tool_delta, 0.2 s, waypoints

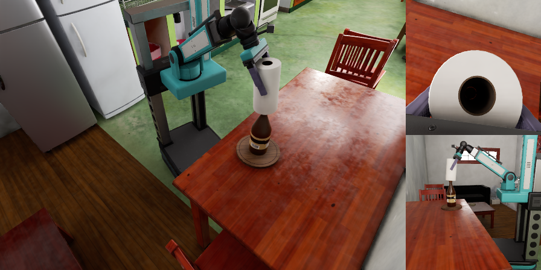R 233 530 776, 43 85 -30, -56 -1 -83, 98. Camera 1711, -4 72 70, 100 5 0

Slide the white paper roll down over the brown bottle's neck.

R499498502506500488499
